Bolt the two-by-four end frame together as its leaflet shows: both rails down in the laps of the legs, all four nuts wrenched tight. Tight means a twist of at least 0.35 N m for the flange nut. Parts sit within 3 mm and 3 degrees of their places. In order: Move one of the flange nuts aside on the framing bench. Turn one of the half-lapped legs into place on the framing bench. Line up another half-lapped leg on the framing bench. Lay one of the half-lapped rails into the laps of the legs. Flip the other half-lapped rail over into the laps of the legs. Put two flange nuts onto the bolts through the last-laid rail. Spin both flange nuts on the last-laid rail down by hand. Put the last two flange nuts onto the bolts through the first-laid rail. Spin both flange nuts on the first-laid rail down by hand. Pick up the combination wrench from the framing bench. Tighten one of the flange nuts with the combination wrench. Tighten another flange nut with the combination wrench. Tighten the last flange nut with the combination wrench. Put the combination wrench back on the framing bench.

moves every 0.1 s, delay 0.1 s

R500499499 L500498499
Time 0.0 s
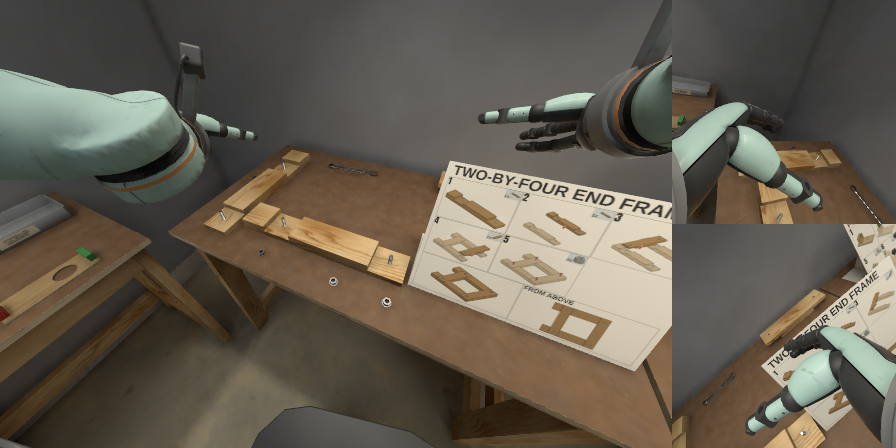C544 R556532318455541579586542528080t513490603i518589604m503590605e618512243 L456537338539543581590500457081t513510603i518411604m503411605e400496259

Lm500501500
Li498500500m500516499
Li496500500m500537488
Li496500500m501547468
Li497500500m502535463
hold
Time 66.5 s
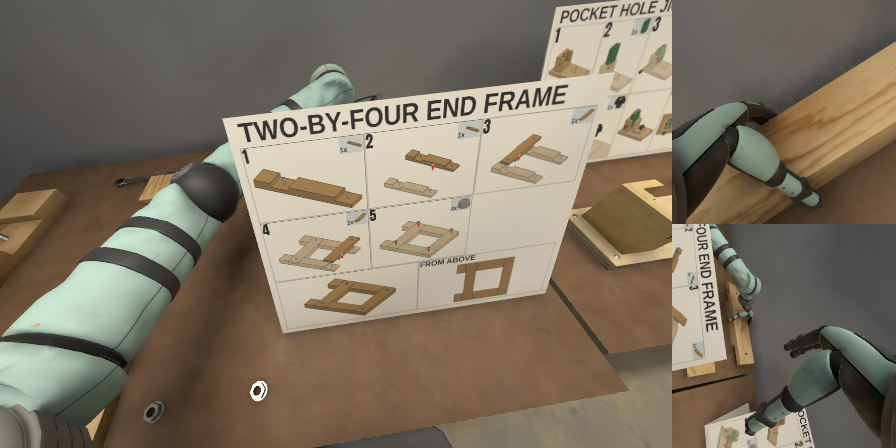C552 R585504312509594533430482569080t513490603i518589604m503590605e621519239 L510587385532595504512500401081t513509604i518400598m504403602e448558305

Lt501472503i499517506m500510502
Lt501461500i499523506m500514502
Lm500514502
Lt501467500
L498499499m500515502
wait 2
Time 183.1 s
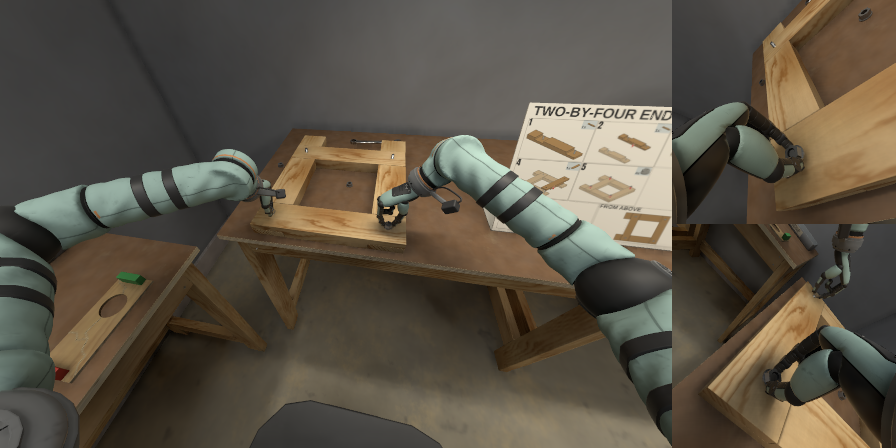C547 R530602340500600500403500526005t511526604i514551606m506537556e593571277 L453603355500600500503500400006t513475604i513450605m505463558e391554291

R501499499500531500500t504511497m500501498 L501499499501531500500
R501499499500531501500 L500499499501531499500
R501499498501531501500 L500498499500531499500t500489497m500500498
R500499499500532500500 L500498500500531500500
R500499499500532500500 L500499500500531500500
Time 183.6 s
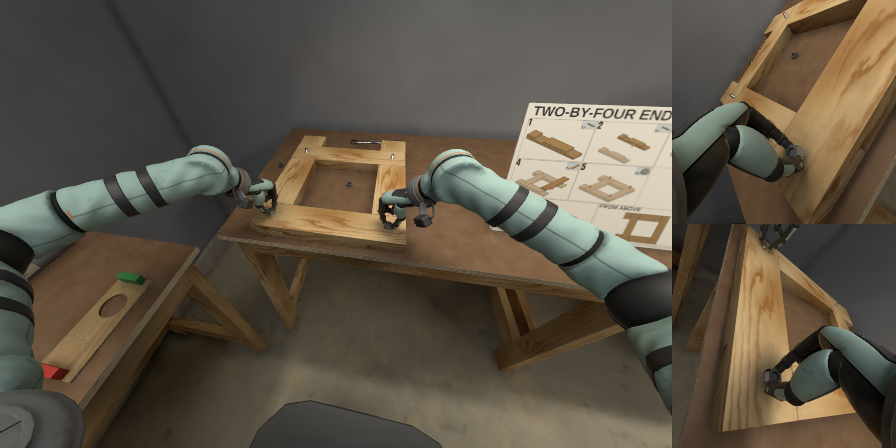C547 R530602340500600500430500572005t512526604i514550606m506538553e599571273 L453603356500600500451500413005t513474604i513450605m505463555e386554286

R500499498500531501500 L500499499500531500500i502513496m500499499
R500499499500531501500 L500499499500531500500
R500499499500531500500 L500499499500531500500
R500499499500531500500 L500499499500531500500
R499499499499532500500 L500499499500531500500
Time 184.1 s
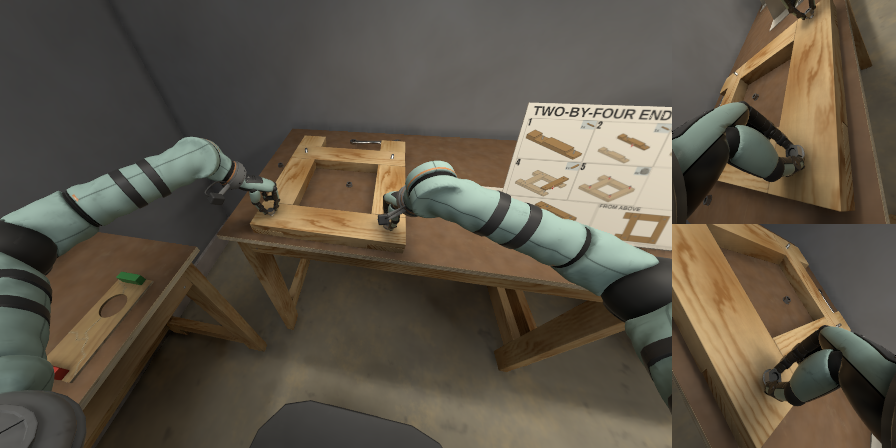C547 R530602340499600501484499599005t512526605i514550605m506538553e596568276 L453603356500600500410500456006t514475605i513450606m505462553e389558289

R499499499499532500500 L500499499500531500500
R499499499500531499500 L500499499500531501500
R500499499500521499500 L500499499500522501500
R500499499500509499500t505512497i500491497 L500499499500509501500
Lt498490497
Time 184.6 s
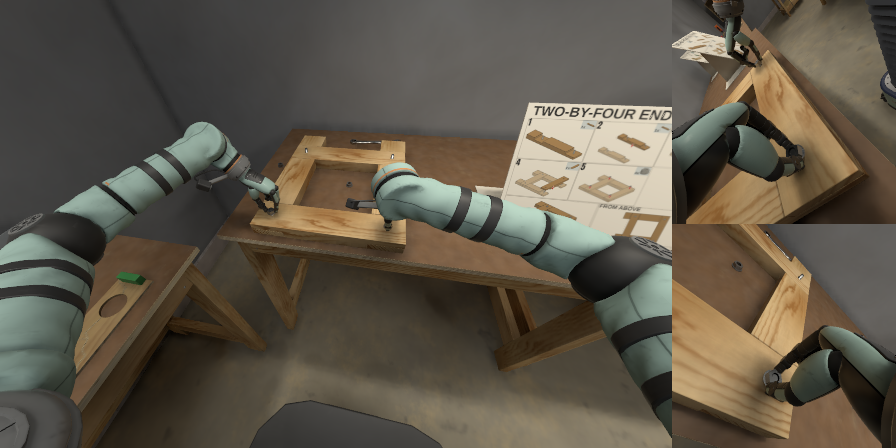C547 R530602340499600501542499591006t511525605i514550605m506538553e586565281 L454603356501600501401501514006t514474604i513449606m505462553e399562296

R499499499499500500500
Rt504511497i501492497 L500499499500500500500i502512496
Rt502505499i501496499 Lt499496499i501505498
Rt500499500i500499500 Lt501500500i500499500
Ri500501500 Lt501501500i500499500
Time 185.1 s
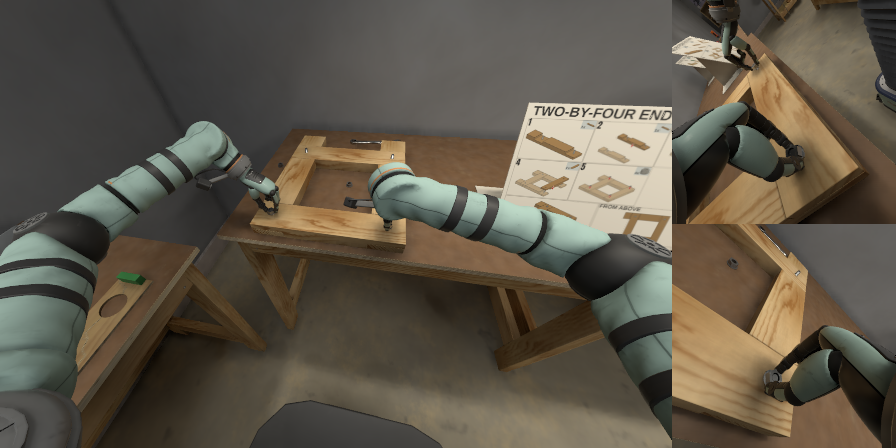C547 R530602340500600501544499590006t512525605i513550605m506538553e586565282 L454603355500600501401500516006t514474605i513449606m505462553e399562297

Rt500498500i500501500 Lt500502500i500499500
Rt500498500i500502500 Lt500502500i500498500
Rt500496500i499504500 Lt500504500i500496500
R501498499t501496500i500506500m500501503 Lt499505500i499492499m500502503
Rt501498500m500499504 Lt499503500m500501503
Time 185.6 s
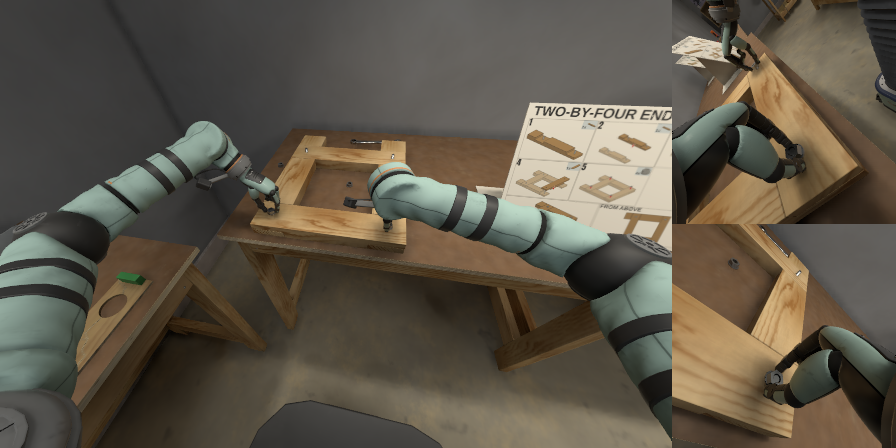C547 R530603340500600501544500590011t512522605i513553606m506538553e586564282 L454603355500600500401500516011t514477605i513446606m505462553e399562296

Rm500499507 Lt499501500i500497500m500501506
Rm500499506 Li500501500m500500505
Rm499500505 Lm500500505
R501499498500499500500m499500502 Lm500500502
R501498498500486500500m500500501 L500498499500486500500m500500502
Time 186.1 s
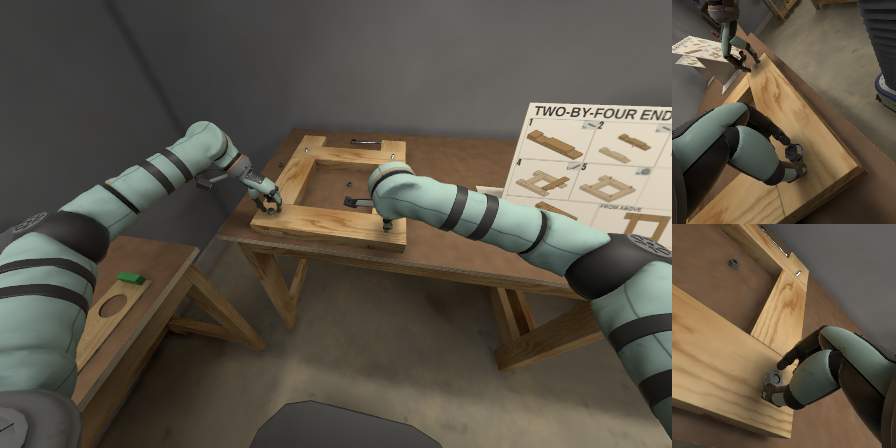C547 R530602340500600501544500590015t513520605i513558606m506537561e586564282 L454603355500600500401500516015t513480605i512441605m505464560e399562296

R501497499500467500500m500500501 L500496499500466500500
R500496498500456500500 L501496498500456500500
R501497498500453500500 L501497498500454500500e479483483
R501498499500452501500 L500498499500453499500
R501499500500452501500 L500498499500454499500
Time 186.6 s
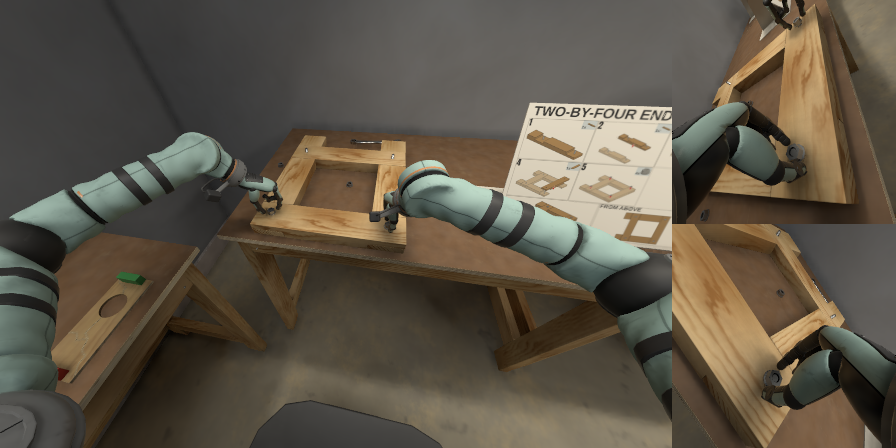C547 R530602340501600500485500599015t513520605i513558606m505536562e596568276 L453602356499600500410499457015t513480605i512441605m505464562e389557289

R500499500501453501500 L501498499500454499500
R500498500500453501500 L501499499500454500500
R500498499500453501500 L500498498500454500500
R500498499500453501500 L500498498501453500500
R500499499500453500500 L500499499501453500500
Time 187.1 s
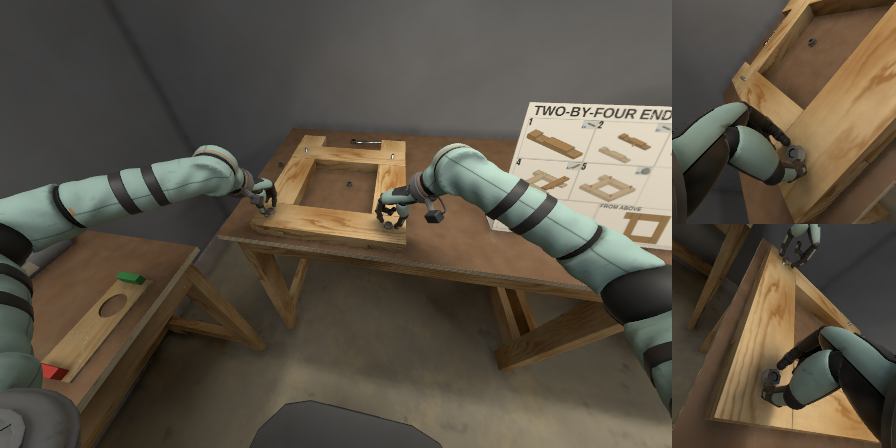C547 R530602340500600500413500549015t513520605i513558606m505536562e597570275 L453602355500600499477499403015t513480605i512441605m505464562e388551288

R500500499500453500500 L501501499500454501500
R500500498500467500500 L501500499500467501500
R500499498500487500500
L500498497500497501500
hold
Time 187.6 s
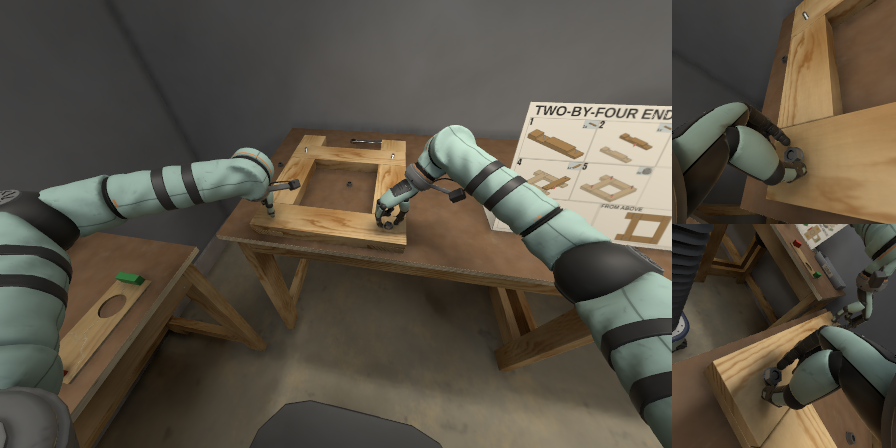C547 R530602339499600500401499486015t513520605i513558606m505536562e584568281 L453603355501600501541500409015t513480605i512441605m505464562e397552295

hold
hold
hold
R500499499
R500500499 L501499499
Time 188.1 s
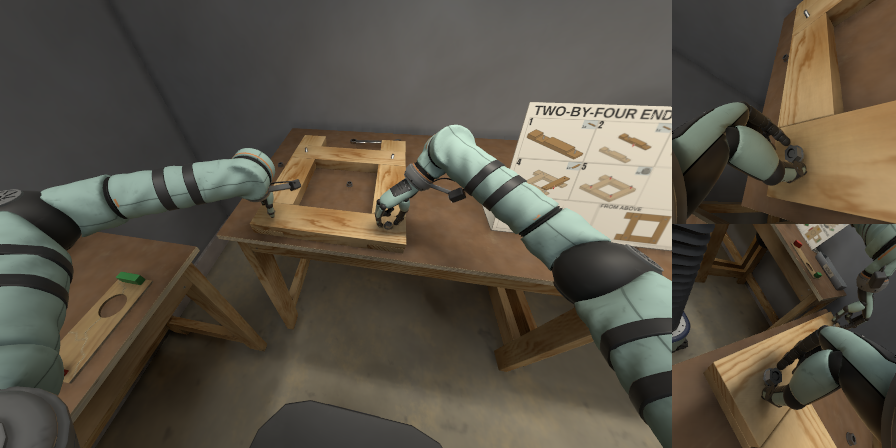C547 R530602340500600500401500485015t513520605i513558606m505536562e584568281 L453603355500600501542501409015t513480605i512441605m505464562e397552296

hold
L501498499
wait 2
Rt500505500i500495500 Lt499496500i500504500
Rt500506500i500494500 Lt499494500i500505500
Rt500506500i500494500 Li500505500
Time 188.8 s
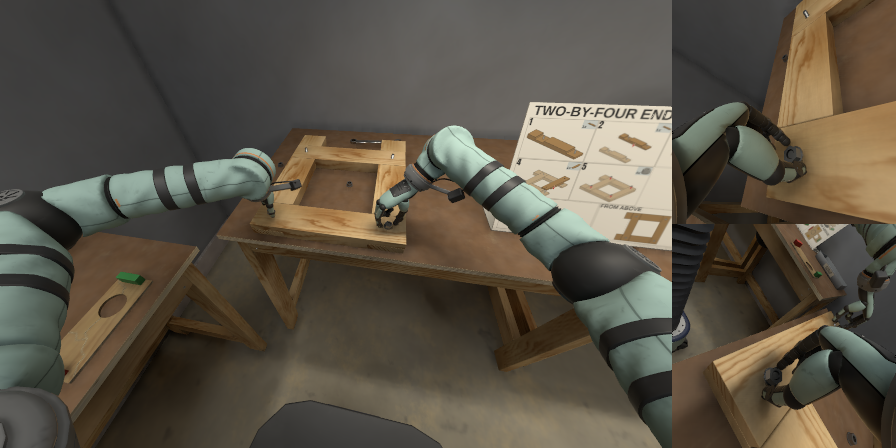C547 R530603340500600500401500485015t513520605i513558606m505536562e584568281 L453603355500600501542501409015t513480605i512441605m505464562e397552296

Rt500505500i500493500 Lt500500499i501505500
Rt500502499i500497499 Lt500501499i501505500
Rt501506498i501493497m500500499 Li501505500
Rt501507498i501493497m500500497 Lt500497500i500502500
Rt501509498i501492498 Lt501492499i501505498m500500499
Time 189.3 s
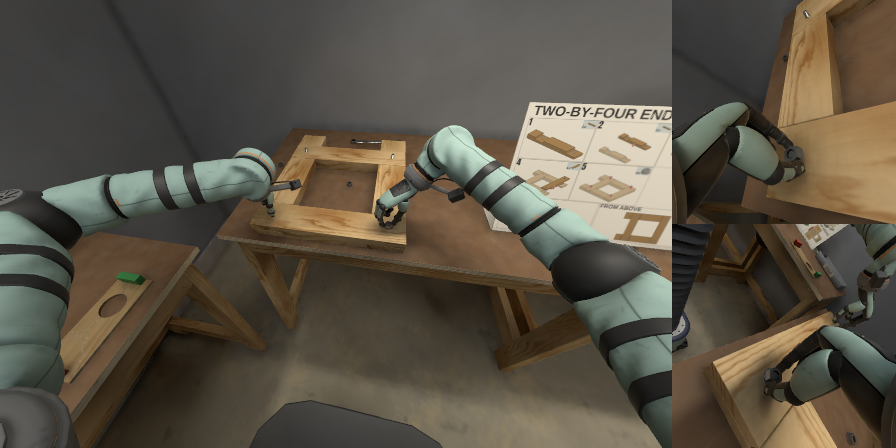C547 R530603340500600500401500485006t513525605i513552605m505537562e584568281 L453603356500600501542501409009t513478604i513449606m505464562e398552296

R501498498501504500500t500507499i501494499m500500497 L501498498500504500500t501491499i501506498m500500498
R501498498501516500500t500506499i501495499m500500497 L501499499500517500500t501491498i501507498m500500497
R500499499500527500500 L501499499500528501500
R500499499500531500500t502507498i501494498m500500497 L500499499500531500500m500500498
R501499499500532501500t503508498i501493498e517507489 L500499500500532500500t500492498i501507498m500500498
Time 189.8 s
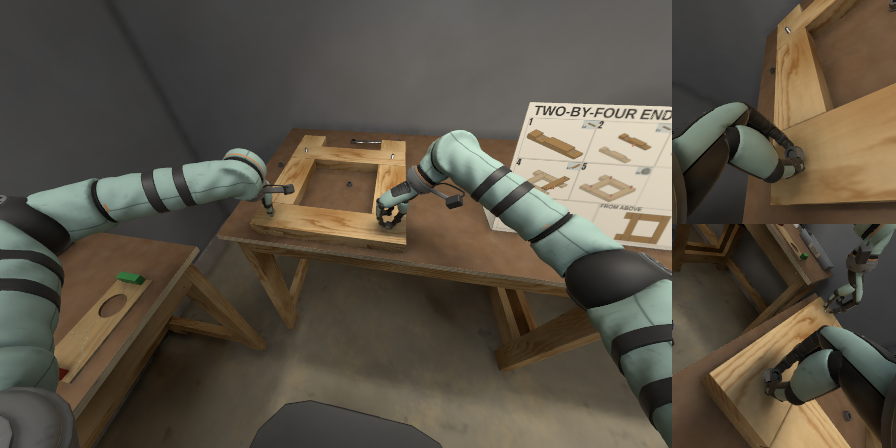C547 R530603340500600501400500502006t512526605i513551606m505537558e589570279 L453603356500600500525500403006t513476604i513450605m506464560e394552293

R501499499500531501500t503510497i501492497m500500498 L500499500501532500500t500491498i501509497m500500498
R501499499500531501500t503511497i501491497m500500498 L501499499501532500500
R501499499500532501500t503512496i501490496m500500498 L500499499500532500500m500500498
R500499499500532500500i501489496 L500499500500532499500t500489497i502509497
R500499499500531500500m500501498 L500499500500532499500t500488497i502511497m500500498
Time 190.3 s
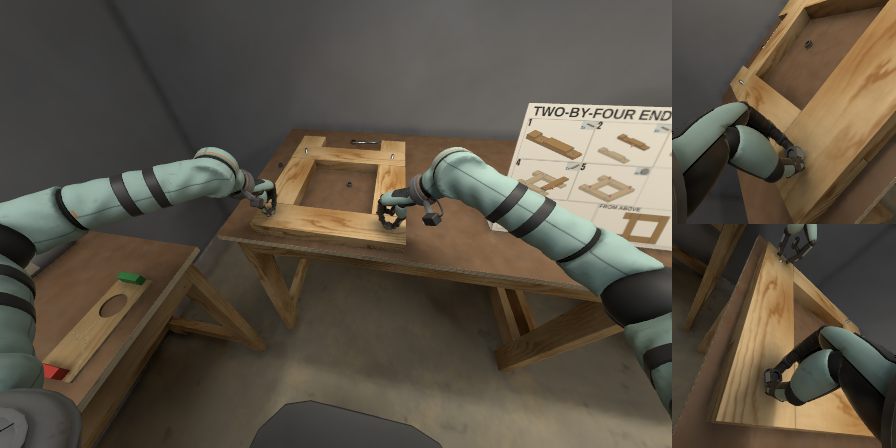C547 R530603340500600500419500559005t511526605i513551605m505537555e598570274 L453603356499600500465500406006t514475605i513450605m506464557e387552287

R500499499500531501500i502490497 L500499500501532500500
R500499499500532501500t504512497 L500499500501532500500
R500499499500532500500 L500500500500531500500t499487496i501511496m500499498
R500499499500532500500e487499509 L500500500500532500500
R499499499500531500500 L500500500500532500500
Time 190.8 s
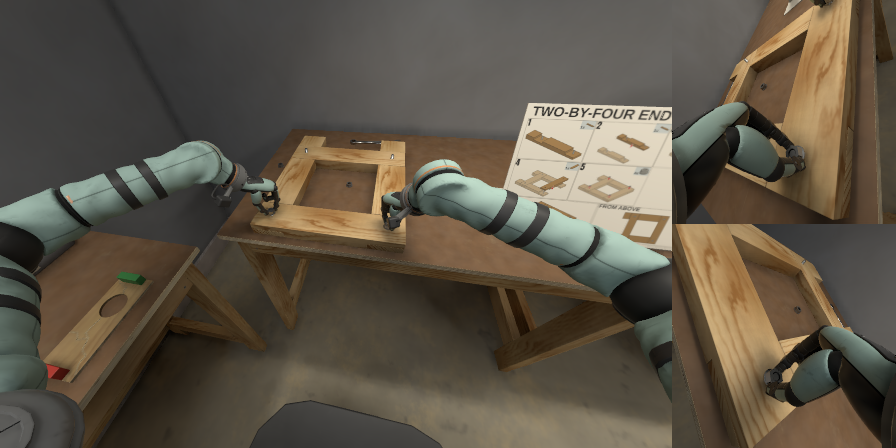C547 R530603340499600501474499597006t511526604i514550605m505538553e597568275 L454603356500600501414500448006t514476605i513451606m506463554e388556288

R499499499499531500500 L500500500500532500500
R499499499499532499500 L500500500500532501500
R499499500499532499500t506512497 L500500500500532501500
R499499500500528499500 L500500500500528501500
R499499500500516499500 L500500500500516500500t497488497
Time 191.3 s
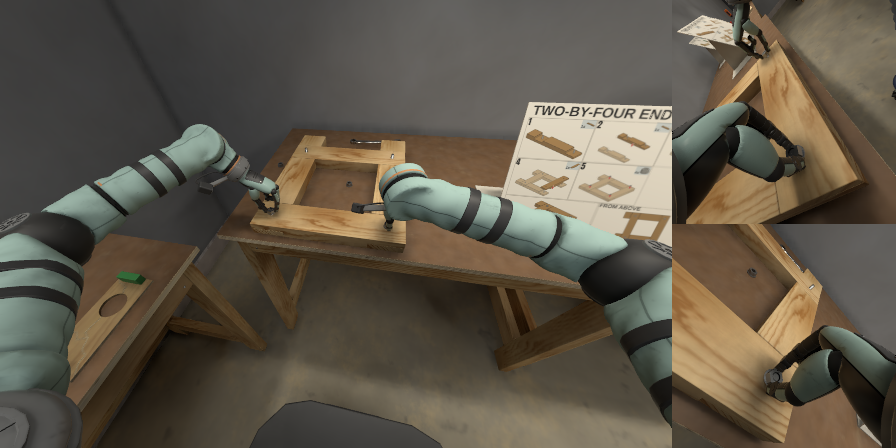C547 R530603340499600500533500594006t511526604i514550605m505538553e588565281 L454603356500600501400500507006t515475604i513450606m506462553e397561296

hold
hold
hold
R500499500500500500500 L500499500500500500500
hold
Rt507513496i501491497
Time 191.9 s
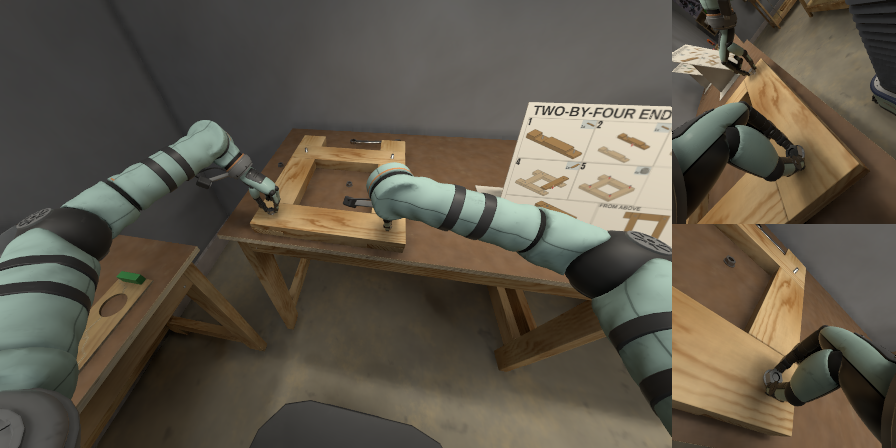C547 R530603340500600501547499588006t511525605i514550605m505538553e585564283 L454603356501600501402501521006t514475605i513450606m506462553e400561298

hold
Rt505510497i500493498 Lt497491497i502509497
Rt501503499i500498499 Lt499497499i501503499
Rt499500500i501500500 Lt500501500i500499500
Rt500499500i501501500 Lt500501500i499499500
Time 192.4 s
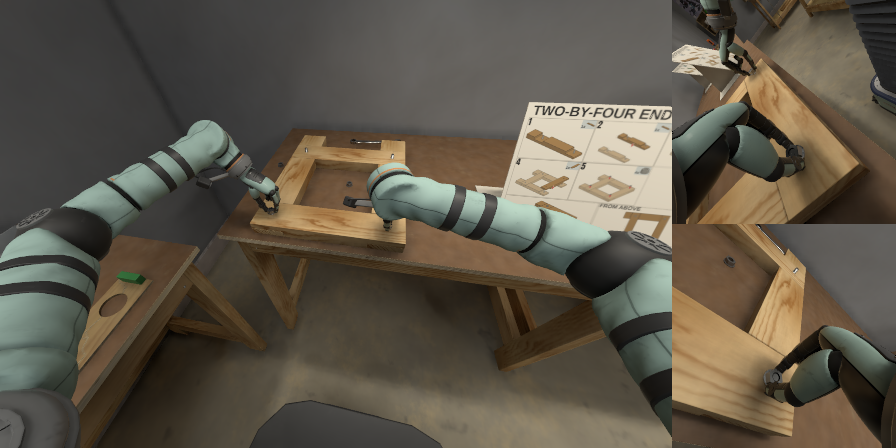C547 R530603340500600501547499588007t511524604i513550605m505538552e585564282 L454603356501600501402501521007t515475605i514449606m506463553e400561298

Rt500499500i500502500 Lt500502500i499499500
Rt501498500i500503500 Lt500503500i500498500
Rt501495500i499506500m500500501 Lt500506500i500493500m500500501
Rt502496500i499506500m500500502 Lt499505500i500492499m500501504
Rt502497500m500498506 Lt499502500i500495499m500501503
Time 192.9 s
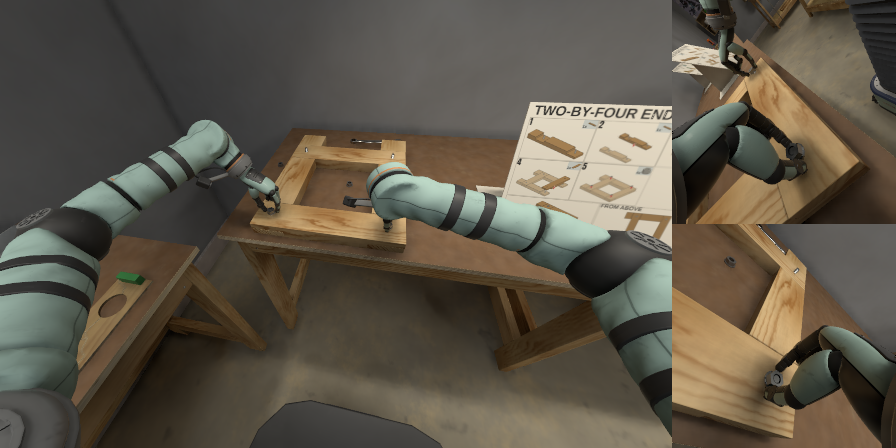C547 R530603340500600501546499589014t511520605i513555605m505538553e585563282 L454603355501600501402501521014t515480605i513444606m506463554e400561297

Rt502500500m500499507 Lt499499500i500499500m500501506
R501498498500497500500t501501500m500499506 L501498498500497500500t499498500m500500505
R500497498499480500500t500502500m500500504 L501497499500480501500m500500505
R500497499499461500500 L500497499499461501500m500500502
R501497498500453500500t500501500 L500497498500453500500m499500502
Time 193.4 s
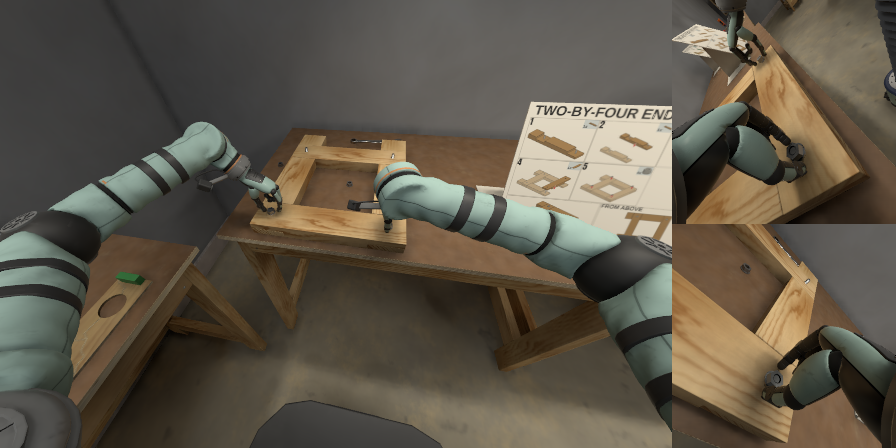C547 R530603340500600500534500594015t513519605i513558605m505536561e588564280 L454603355500600500400500508015t513480605i513441606m506464561e398561295

R501498498501452501500 L500497498501452500500
R501499499501452501500 L500498499500452499500
R501499500500452501500m500500501 L501498499500453499500
R501499501500452501500 L501498498500453499500
R501498501501452501500 L501498499501452499500
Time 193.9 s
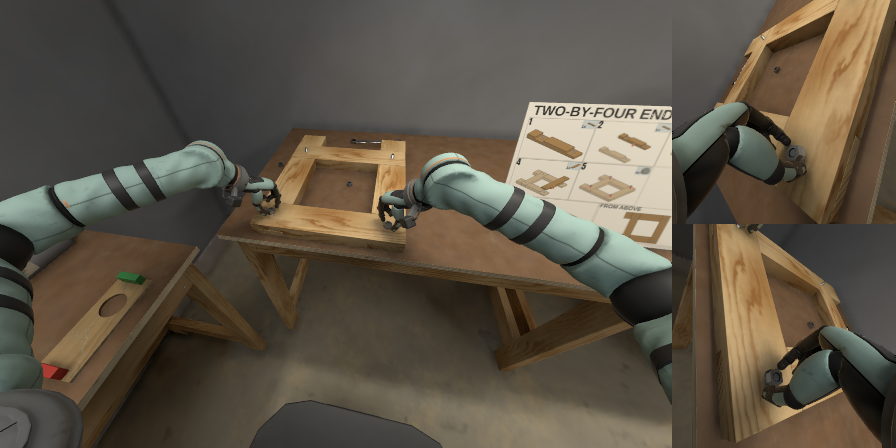C547 R530602340501600500447501585014t512520605i513558605m505536562e599569274 L453603356499600499432499426014t513480605i513441606m505464563e387553287

R500498499501452501500 L500499499501452500500
R500498499500452500500 L500499498500452500500
R500499499500453500500 L500499499500452500500
R499501498500456500500 L501500499500455501500
R499500498500472500500 L501499499500472501500
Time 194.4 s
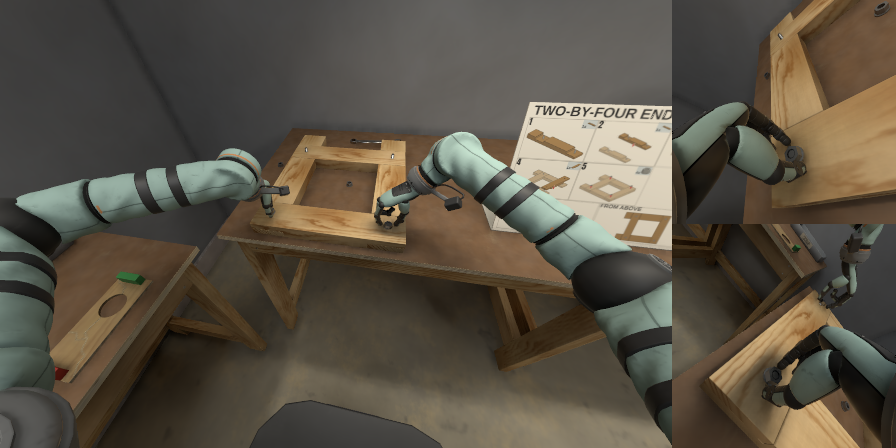C547 R530603340500600500400500501014t512520605i513558605m505536562e590569278 L453603356501600500526500404014t513480605i513441606m505464563e393552292

hold
hold
L501498497500500501500
L501499498
hold
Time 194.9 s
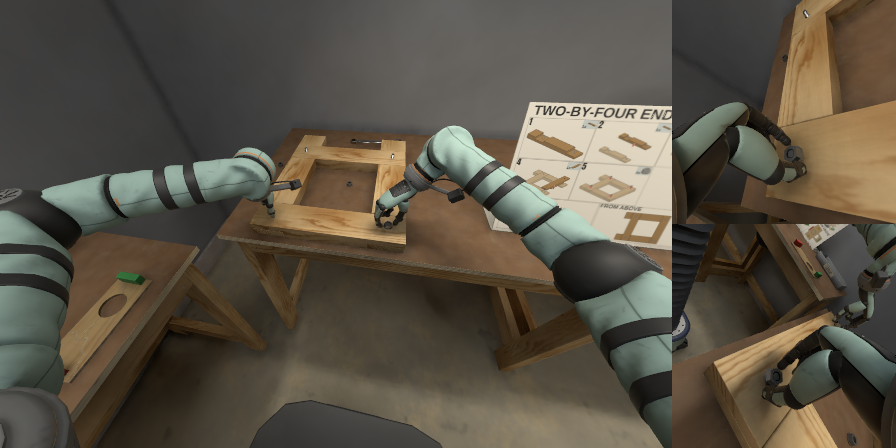C547 R529603340500600500401500485014t512520605i513558605m505536562e584568281 L453603355500600501542500409015t513480605i513441606m505464563e398552296

Rt500503500i500498500 Lt500496500i500504500
Rt500506500i500496500 L500498499t500494500i500506500
Ri500496500 Lt500497500i500506500
Rt500505500i500495500 Lt499500500i500507500
Rt500500499i500495500 Lt499500499i500507499
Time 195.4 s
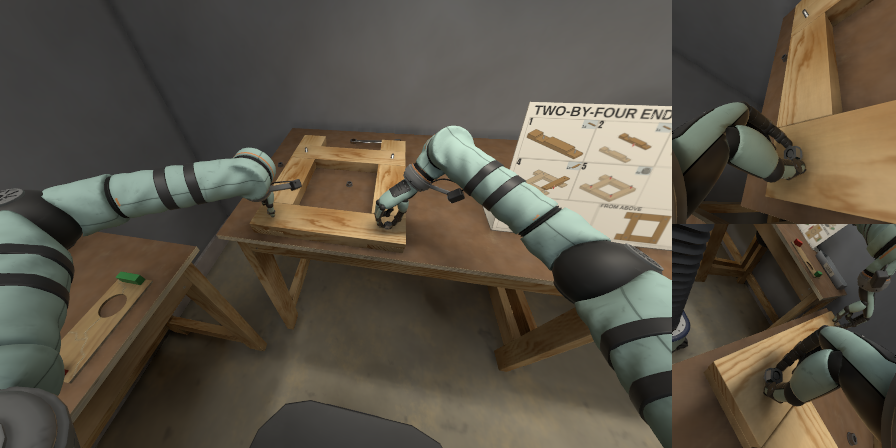C547 R529603340500600500401500486009t513524605i513555605m505536562e584568281 L453603355500600500541500409010t513478605i513446606m505464563e397552296

Rt500499500i500495500 Lt500495499i500504499
Rt500504499i500498499 Lt501489497i501506497m500500498
Rt501509498i501495498m500501499 Lm501500497
R501499499501502500500t501510498i501495498m500500498 L501499499500502500500i501506498
R501499499500513500500m500500497 L501500499500514500500t500491498m500500497
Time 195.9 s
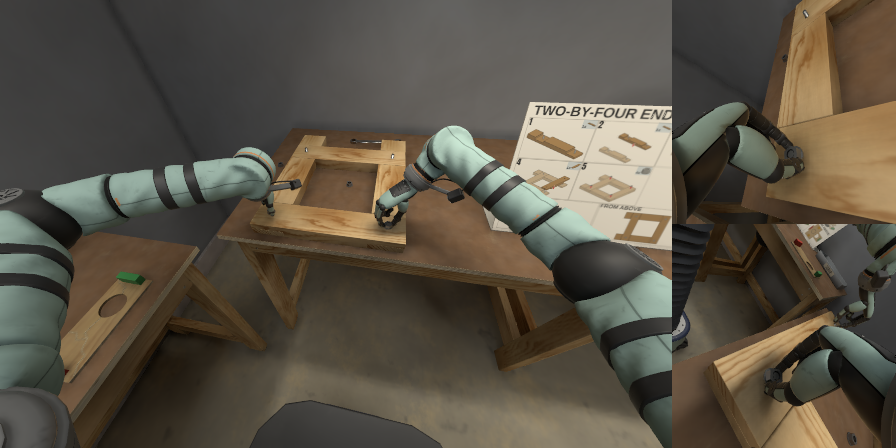C547 R529603340500600500401500486006t512525604i513552605m505536562e584568281 L453603356500600500541500409006t513476604i513450605m505464561e398552296

R501499499500526500500i501494498 L500499499500526500500i501508498m500500497
R500499499500531501500t501509498i501493498m500500497 L500499499501531500500t501490498i502509498
R500499499500532501500t502510497i501492497 L500500500501532500500t501489497i502510497m500500497
R501499499500532500500t503512496i501491497m500500497 L500500500500532500500t501488497i502511496
R501499500500532501500 L500499500500532500500e490497490
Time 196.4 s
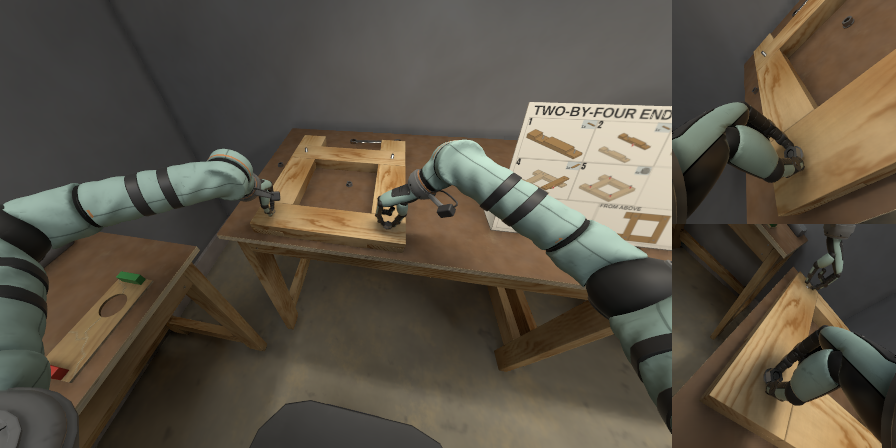C547 R530603340500600500407500536005t511526604i513551605m506537558e594570277 L453603356500600500492500400006t514475604i514450605m505463557e390552291

R500499500500532501500 L500499500501532500500m500500498
R500499499500532500500m500500497e506499497 L500500500501532500500
R500499499500532500500 L500500500501532500500
R500499499500532501500 L500499500500531500500t499488497m500499498
R500499499500532501500 L500499500500531499500
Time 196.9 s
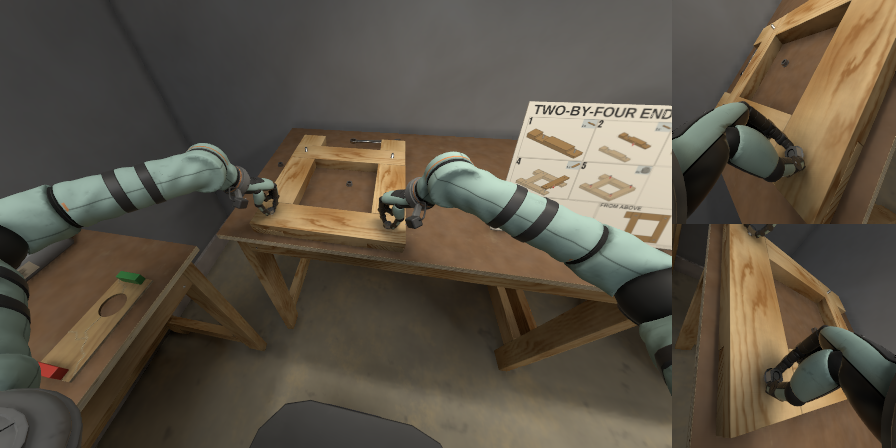C547 R530603340500600500445500584005t512526604i513551605m506537554e599568274 L453603356499600500437500423006t515475605i514450605m506463554e386551287

R500499500500532500500m500501499 L500500500501532499500
R499499500500532499500 L500500500501532500500
R499499500500532500500 L500500500500532500500
R500499500500532500500 L500500500500532500500
R500499500500533499500 L500500500500532500500
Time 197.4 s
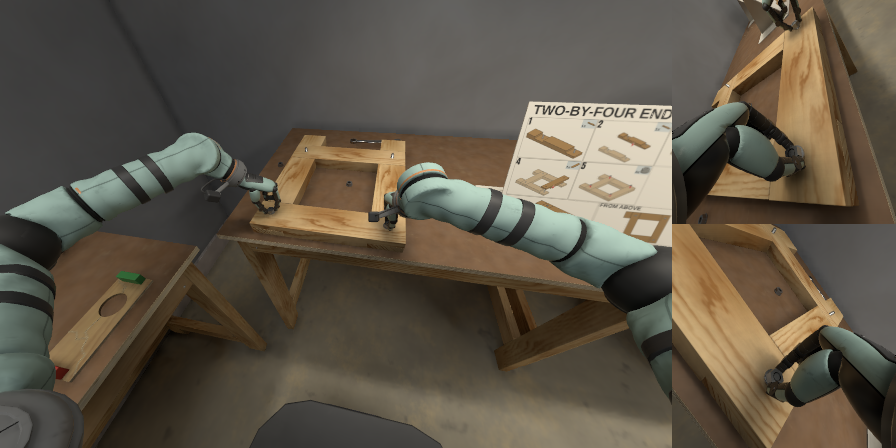C547 R530603340499600501503499600005t511526604i513551605m506538553e595565277 L454603356500600500404500473006t515475605i514450605m506462553e390557290

R499499500499533499500t505513497 L500500500500532500500
R499499500499530499500 L501500500500530500500
R500499500500518499500 L501500500500519501500
R500499500
hold
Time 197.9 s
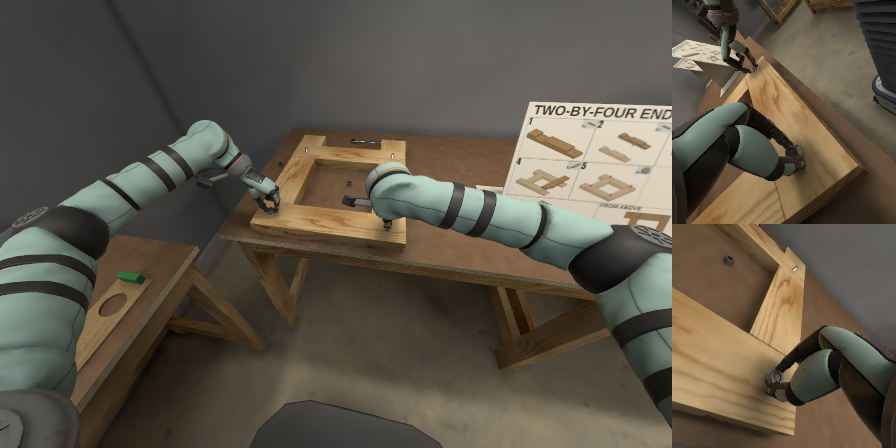C547 R530603340499600501549499587005t510526604i513551604m506538553e585561283 L454603356500600500402500519006t515474605i514450605m506462553e400560298

R500499500
R500499500500500500500 L500499500
Rt507513496
Lt497488496
hold
Rt505511497i501493498 Lt497490497i501510497
R500499500t502505499i500497499 Lt499496499i500504499
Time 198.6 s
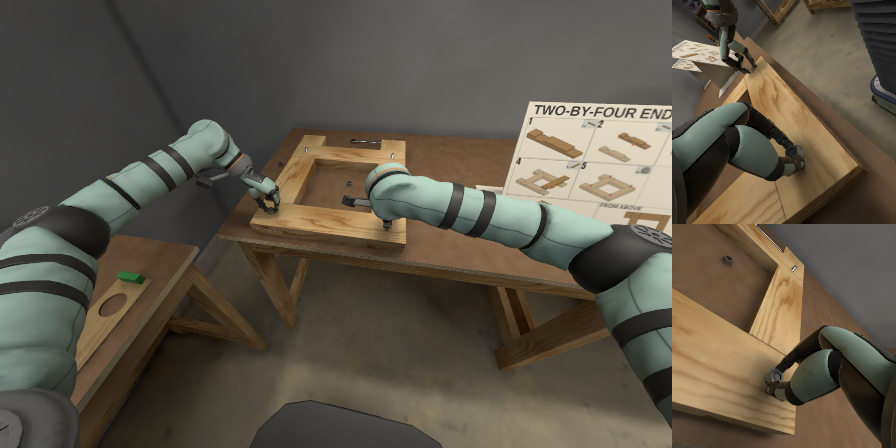C547 R530603340499600501549499587005t511526604i513551605m506538553e585561283 L454603356500600500402500519006t514474605i514450605m506462553e400560298

Rt499500500i500501500 Lt501500500i500499500
Rt500499500 L501499500t500501500
Rt500498500i500502500 Lt500502500i500498500
Rt501498500i500502500 Lt500502500i500498500
Rt501496500i500504500 Lt500504500i500495500
Ri500502500 Lt499505500i500494500m500500502
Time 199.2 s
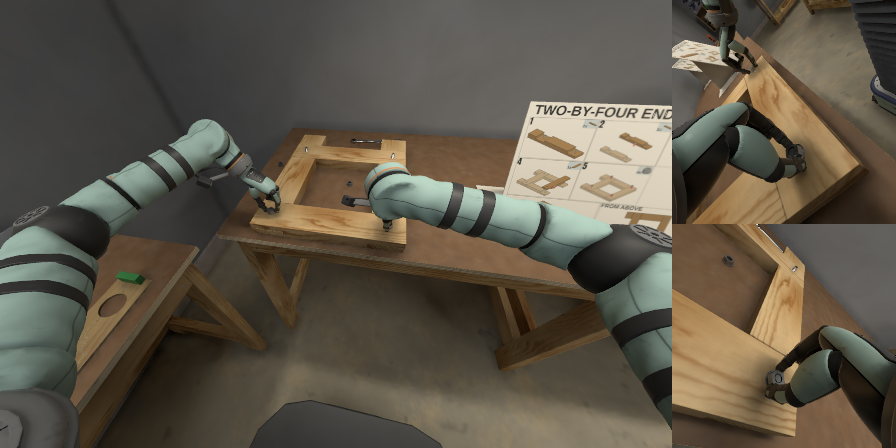C547 R530603340499600501549499587010t510523605i513553605m506538553e585561282 L454603355500600500402500519010t515477605i513447605m506462553e400560297

Lt498503500m500502506
Ri500501500m500499503 Lt498501500m500502507
R501498498500499500500t501500500i500502501m500500505 L500498498500499500500t499499500i499500500m500501506
R501498499499484500500m500500505 L500498499500484500500m500499504
R500497499499464500500m500500505 L501497500501464500500
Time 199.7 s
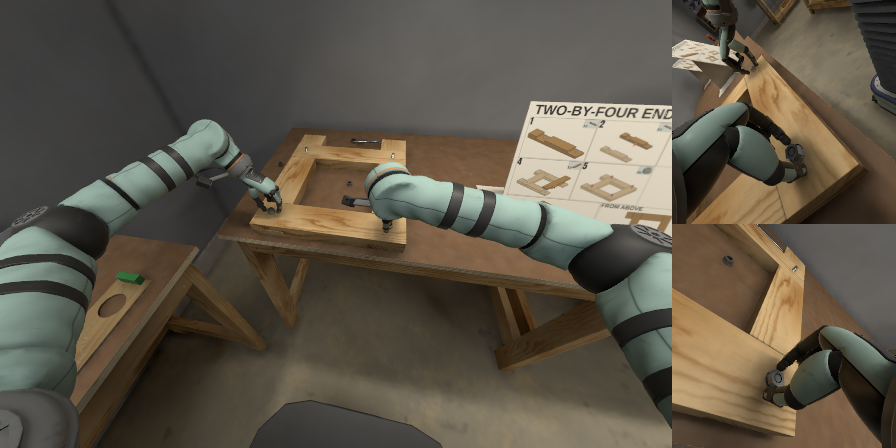C547 R530603339500600501548499588014t511520605i513556605m506537556e585561282 L454603355500600500402500519015t513480605i513441605m506464560e400560297

R501497498500454500500t501500500i500501500m500500504 L500496499501455500500
R501497498501452500500m500499503 L500497498500453499500
R501498499501451501500m500500502 L501498498500453499500m500500501
R501499500500451501500 L501499498500453499500
R501499501500451500500 L501499499500453499500
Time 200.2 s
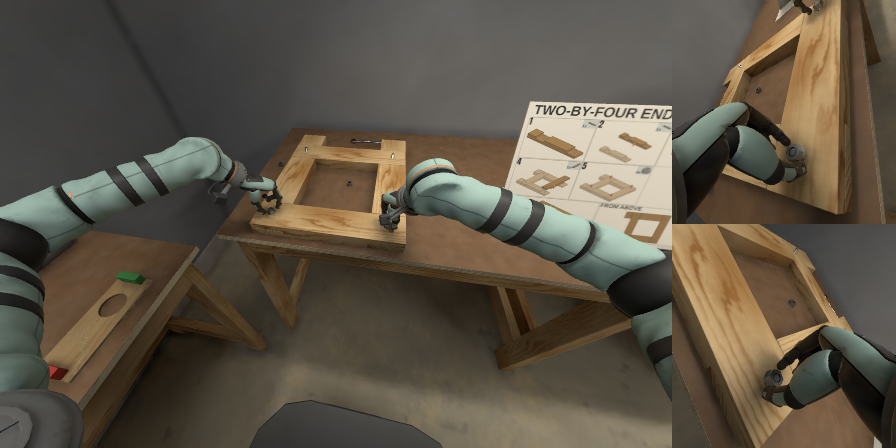C547 R530602340500600500469500595014t512520605i513558606m506536561e598567275 L453602356499600500419499442015t513480605i512442605m506463562e388554287

R501498500501452501500 L501498499500453500500
R500498499500452501500 L501498499501453500500
R500499499500452501500 L500498498501452500500
R500500499500452501500 L500499498500452500500
R500501499500453500500 L501501499500454501500
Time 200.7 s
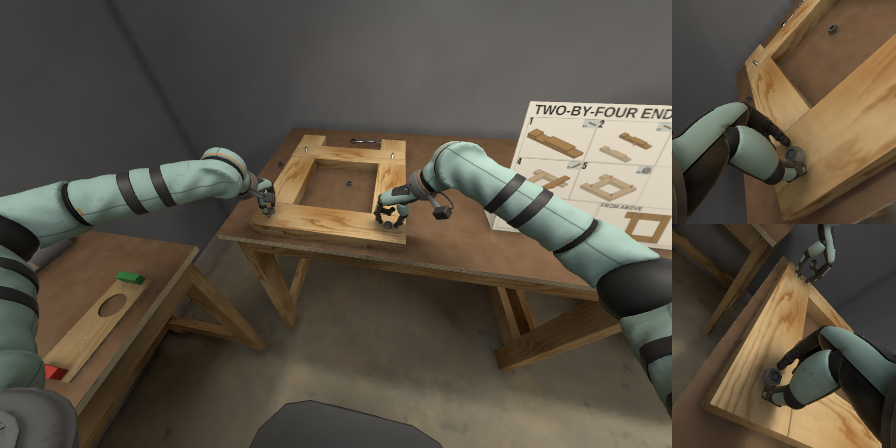C547 R530602340500600500405500532015t512520605i513558606m506537562e595569276 L453603355501600500496500400014t513480605i512442605m506464562e390551290

R499500499500468500500 L500500499500469501500
R499498498500487500500 L500499499500488501500
L500498498
hold
R501499499
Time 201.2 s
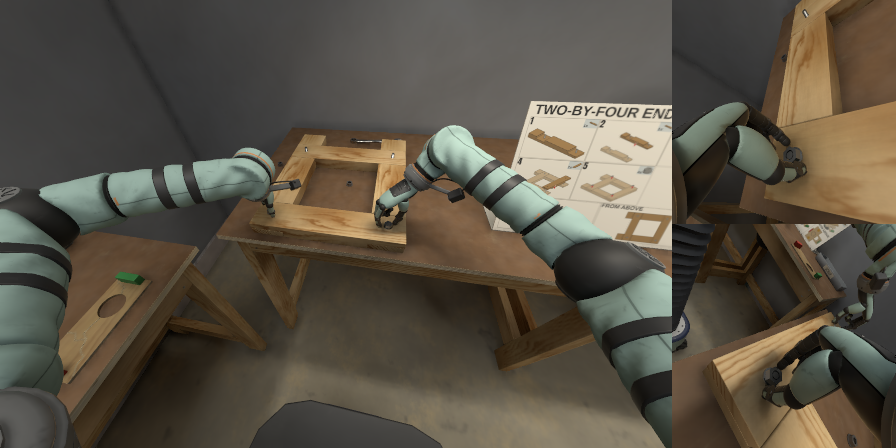C547 R529603340499600500401499485015t512520605i513558606m506537562e584567281 L453603355501600501541500409015t513480605i512442605m506464562e397551296

L501499499
Rt501506500i500495500 Lt499494500i500505500
hold
Rt500506500i500494500 Lt500499500i501505500
Rt500501500i500494500 Li501506500
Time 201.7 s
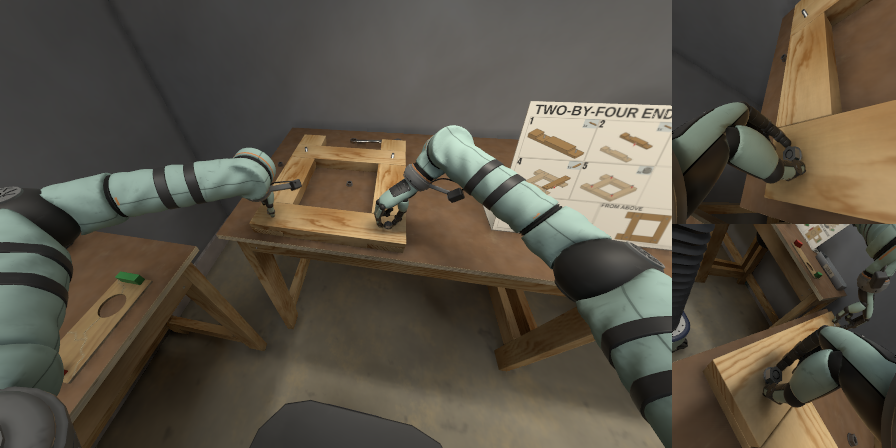C547 R529603340499600500401499485009t513524605i513555606m506537562e584567281 L453603355500600500541500409011t512478605i512445605m506464562e398551296

Rt500502499i500498499
Rt501506498i501494498
Rt501509498i501493498m500500498 Lt500492498i500504498
Rm500500497 Lt501488497i501507497m500500498
Lt501485496i502510496m500500497
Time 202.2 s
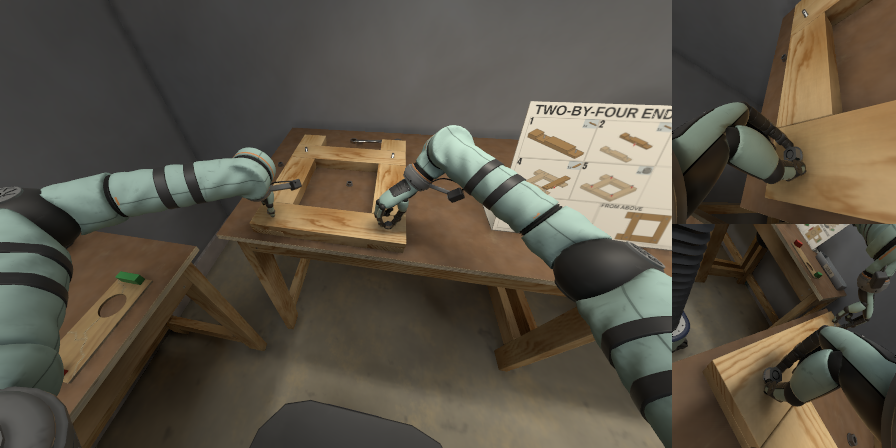C547 R529603340499600500401499485006t513525604i513552605m506537562e584567281 L453603355500600500541500409009t513478605i513449606m506463562e398551296

Rm500500497 Lt501492498i501505498
R500499499500505500500 L500499499500505500500m500500497
R500499499500518500500 L501499499500517500500m500500497
R501499498500529500500 L501499499500528500500
R501499498500533500500 L500499499501532500500
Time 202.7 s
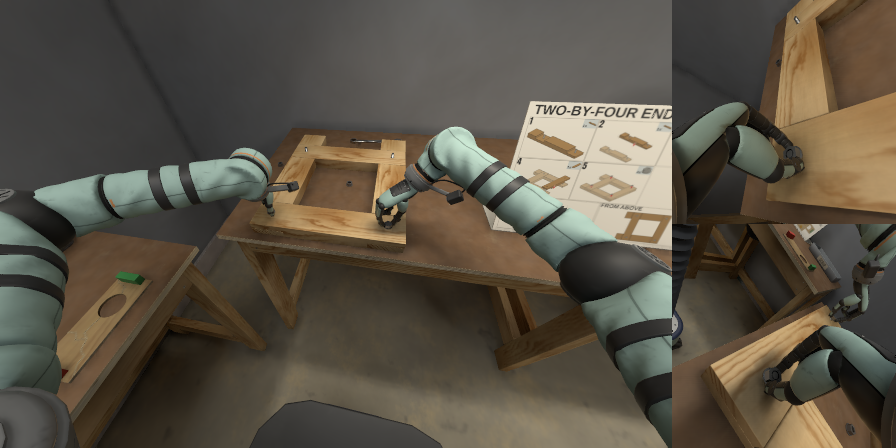C547 R529603340500600500400500492006t513526605i513551605m506537558e587568280 L453603355500600500535500406006t513475604i513449605m506463559e395551295

R501499499501533500500t503509497i501493497m500500498 L500499500501532500500
R501499499501532500500t503511497i501492497 L500499500501532500500t499493498i501507498m500500499
R501499499500532501500 L500499500501532500500
R500499499500533501500t504512496i502491497m500500498 L500499500500532500500
R500499499500533501500 L500499500500532499500t499490498i501508498m500499498
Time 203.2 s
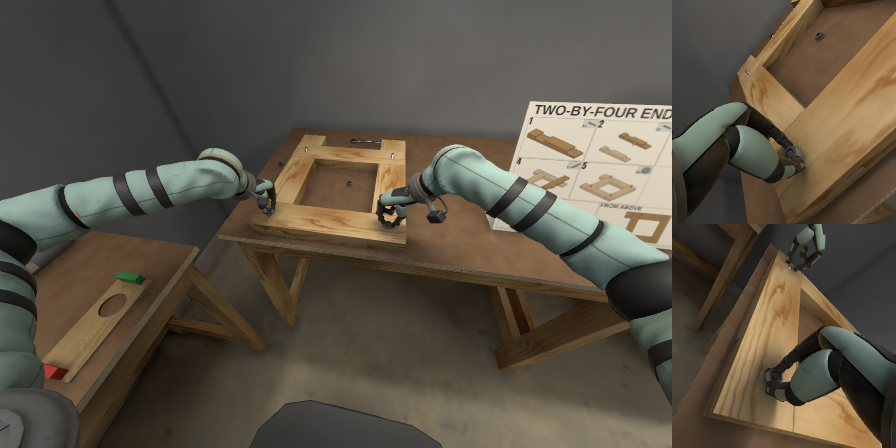C547 R530603340500600500418500557005t511526604i513551605m506537556e598568274 L453603356499600500470500405006t514475604i513450605m506463557e388551288

R500499499500532500500e500498500 L500499500501532499500t499489497i501509497
R499499499500532500500i501491497m500501498 L500499500501532500500
R499499499500533500500 L500499500500532500500t499488497i502509497m500500498
R499499499500533500500 L500499501500532500500
R499499499500533500500 L500499501500532500500
